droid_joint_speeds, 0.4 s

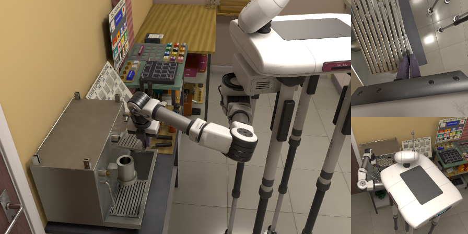R joints -80 100 76 116 61 93 72, 618 97 363, -8 -24 -97, -93 36 -2, 5. Torso joints 688. Base. Camera 651 1141 1211, -11 -81 -57, -99 14 0

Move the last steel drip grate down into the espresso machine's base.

[-0.39, -0.24, 0.23, 0.62, 0.28, -0.21, -0.11, 1.00, 0.000, 0.000, 0.000, 0.000]
